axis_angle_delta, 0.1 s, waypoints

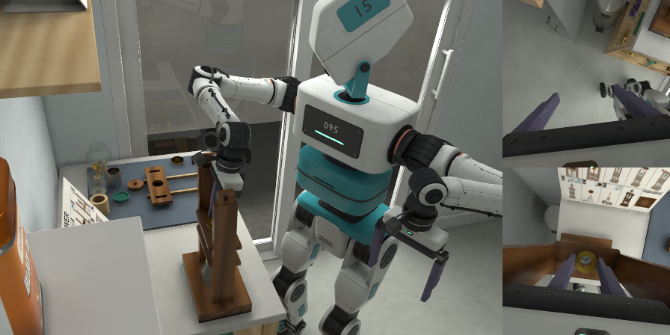R 504 -76 252, 16 -8 -98, -45 -90 0, 50. L 329 369 267, 0 0 -100, 0 -100 0, 128. Base. Camera 1129 646 1042, -60 -58 -54, -72 69 5

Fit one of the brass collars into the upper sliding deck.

right position: 0.0 0.0 -0.2; rotation: 0.67 -0.44 0.59 0.1; gripper: 6.7
left position: 0.0 0.0 0.0
base: 0.0 0.0 0.0
